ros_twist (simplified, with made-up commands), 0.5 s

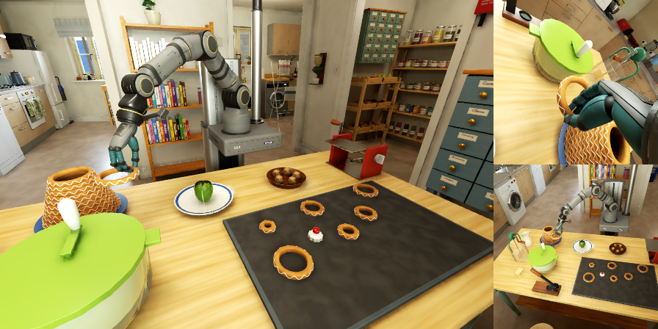R 408 -435 185, -6 8 -100, 68 -73 -10, 8, tips 13 29 104, 17 50 105, 3 51 106. Base. Camera 1023 -360 433, -84 36 -41, 39 92 -1

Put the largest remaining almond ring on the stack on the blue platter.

twist: {linear: {x: -0.127, y: -0.152, z: 0.022}, angular: {x: 0.01, y: 0.01, z: -0.69}}
gripper: {position: 0.000}
thumb: {thumb_x: 0.000, thumb_y: 0.000, thumb_z: 0.000}
index: {index_x: 0.000, index_y: 0.000, index_z: 0.000}
middle: {middle_x: 0.000, middle_y: 0.000, middle_z: 0.000}
cmd_vel: {linear: {x: 0.000, y: 0.000}, angular: {z: 0.000}}
